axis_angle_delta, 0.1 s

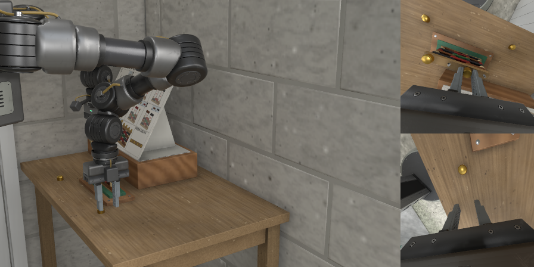R 326 -232 55, 0 0 -100, 91 -42 0, 34. L 501 -44 151, 0 0 -100, 32 95 0, 20. Camera -582 -1118 589, 81 53 -26, 54 -84 -1

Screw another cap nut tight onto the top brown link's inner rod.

right position: 0.0 0.0 0.0
left position: 0.0 0.0 -0.6; rotation: -0.77 0.09 -0.63 0.1; gripper: 0.9
